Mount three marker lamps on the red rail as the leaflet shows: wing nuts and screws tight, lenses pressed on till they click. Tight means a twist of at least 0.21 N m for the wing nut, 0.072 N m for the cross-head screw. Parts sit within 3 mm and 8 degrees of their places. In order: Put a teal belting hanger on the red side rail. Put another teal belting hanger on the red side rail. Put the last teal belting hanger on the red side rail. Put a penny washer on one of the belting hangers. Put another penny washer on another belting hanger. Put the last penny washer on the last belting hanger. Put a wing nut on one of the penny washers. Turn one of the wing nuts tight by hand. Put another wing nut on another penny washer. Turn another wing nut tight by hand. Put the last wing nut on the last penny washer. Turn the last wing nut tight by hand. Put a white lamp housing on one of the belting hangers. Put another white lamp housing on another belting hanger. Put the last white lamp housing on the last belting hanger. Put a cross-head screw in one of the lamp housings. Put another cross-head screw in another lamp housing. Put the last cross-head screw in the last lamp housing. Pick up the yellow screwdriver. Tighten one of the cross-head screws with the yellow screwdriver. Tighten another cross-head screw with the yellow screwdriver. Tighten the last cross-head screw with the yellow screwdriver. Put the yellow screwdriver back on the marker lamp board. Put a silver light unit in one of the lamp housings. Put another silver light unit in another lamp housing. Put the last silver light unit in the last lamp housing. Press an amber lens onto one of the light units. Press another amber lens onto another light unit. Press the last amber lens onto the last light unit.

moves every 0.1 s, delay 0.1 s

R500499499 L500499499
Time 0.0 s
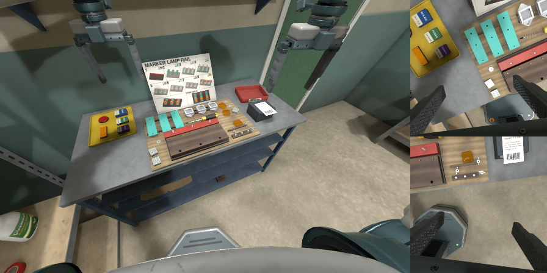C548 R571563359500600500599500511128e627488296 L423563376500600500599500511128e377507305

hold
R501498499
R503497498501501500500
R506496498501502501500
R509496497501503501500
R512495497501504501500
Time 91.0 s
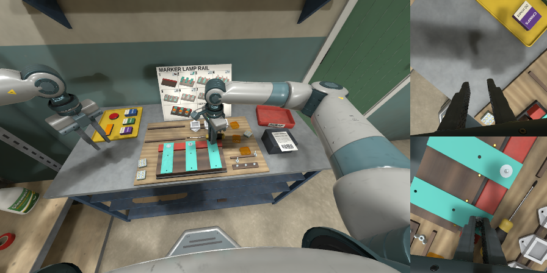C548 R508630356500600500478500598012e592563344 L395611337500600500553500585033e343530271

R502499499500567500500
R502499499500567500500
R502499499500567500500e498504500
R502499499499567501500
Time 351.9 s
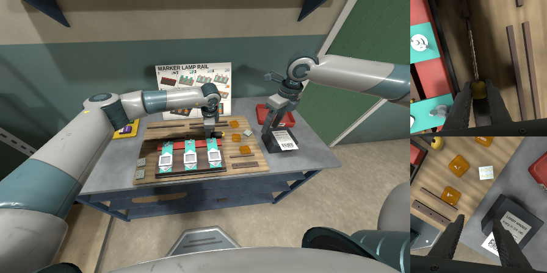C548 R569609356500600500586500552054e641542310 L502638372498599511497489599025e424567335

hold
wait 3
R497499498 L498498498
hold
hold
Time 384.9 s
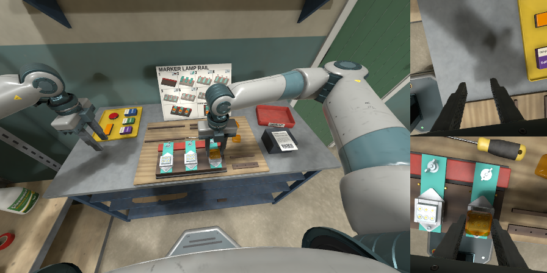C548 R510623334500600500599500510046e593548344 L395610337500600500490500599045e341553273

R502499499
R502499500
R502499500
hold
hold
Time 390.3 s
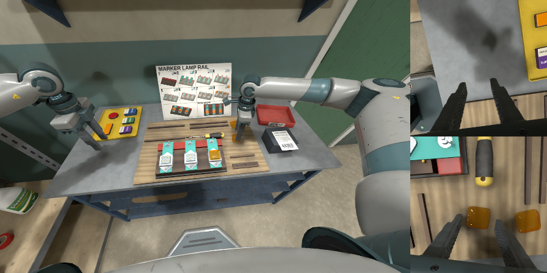C548 R541633370500600500512500599061e617555332 L395610337500600500490500599045e341554272

hold
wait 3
R500498499
hold
hold
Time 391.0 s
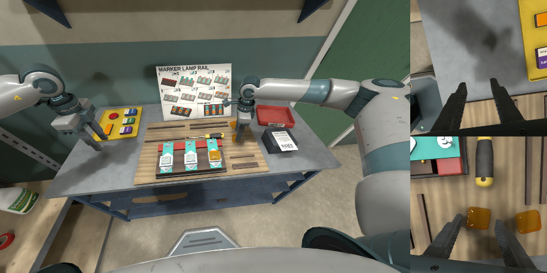C548 R541634370500600500512500599061e617555333 L395610337500600500490500599045e341553273

hold
R500504499
R500509499
R500515499
R501517500
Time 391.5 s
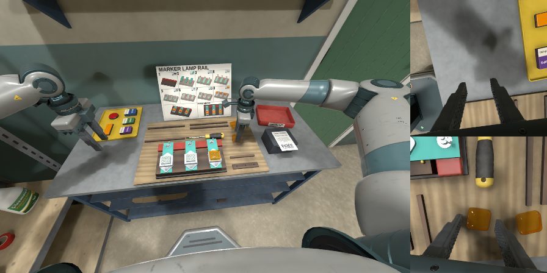C548 R541636370500600500512500599061e617557333 L395610337500600500490500599045e341553273

R501512499
hold
R500500499
hold
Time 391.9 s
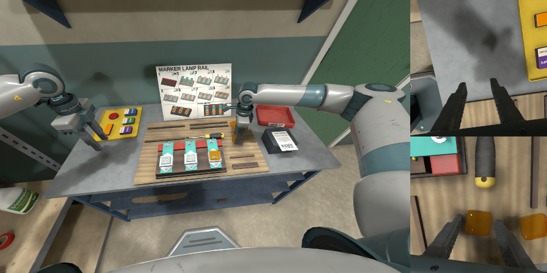C548 R541640370500600500512500599061e617558333 L395610337500600500490500599045e341553273

R500500499500500500460
R500500499500500500460
R501499499500500500460
R501499499500500500490
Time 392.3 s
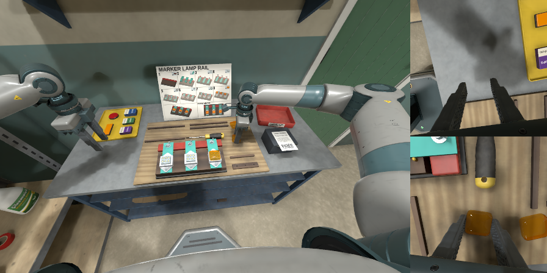C548 R541640370500600500512500599046e616558333 L395610337500600500490500599045e341553273

R501499499500500500490
R500499499500500500490
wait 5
R501482500
R500464499
R495447497500501500500
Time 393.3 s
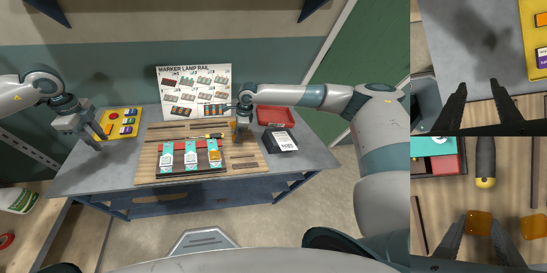C548 R541637370500600500512500599046e617556332 L395610337500600500490500599045e341553272

R488444492500504500500e492472505
R472457484500513500500e482477511
R456475476500522500500e468486518
R445491471499527500500e459494522
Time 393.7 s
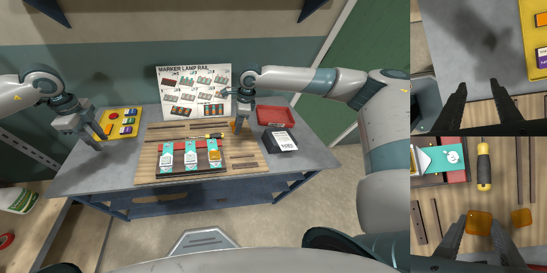C548 R534619366500600501522499598046e612547336 L395610337500600500490500599045e341553273

R441497470499528500500e453496523
R440499470500528500500
R440499469500528501500
R441499468500528501500
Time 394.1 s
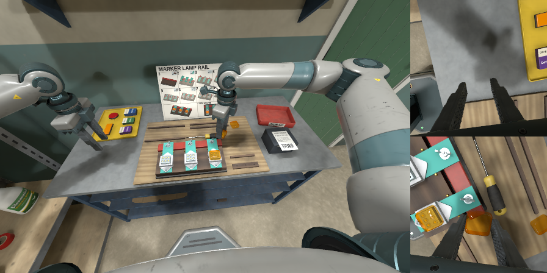C548 R513618356501600501555499584046e594545344 L395610337500600500490500599045e341553273

R441500469500528501500
R441500469500528501500
R441500469500528501500
R441499469500528501500e438497506
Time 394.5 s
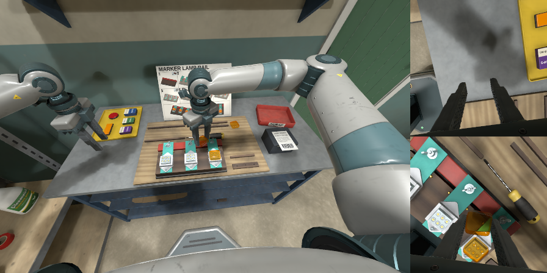C548 R493618346501600501578499563046e577546348 L395610337500600500490500599045e341553273

R441499469500527501500
R442499470500527501500
R444500471500526501500
R456508476500521501500
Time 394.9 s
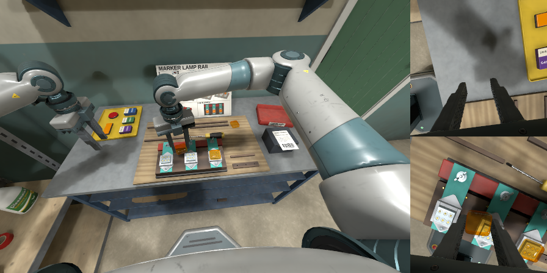C548 R469617334501600500596499528046e549544349 L395609337500600500490500599045e341553273

R470515483500515501500
R485513491
R495506497500503501500
hold
